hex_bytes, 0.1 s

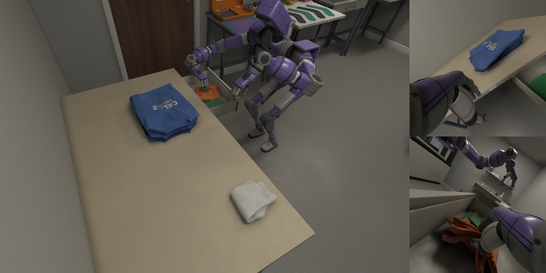R 20 987 1399, 22 93 -31, 53 -38 -76, 4, tips 21 40 123, 21 60 126, 4 57 125, -12 52 122. L 199 764 1027, 0 100 0, 87 0 49, 42, tips 15 -18 124, 21 -75 126, 4 -76 125, -13 -76 122. Base. Camera 1697, 1 73 69, 100 -2 0

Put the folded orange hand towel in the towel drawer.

800800800800800800FFF7F57BA8218078298147FD81380680080D8008008008008008008008FF800800800800800800800800800800800800800800800
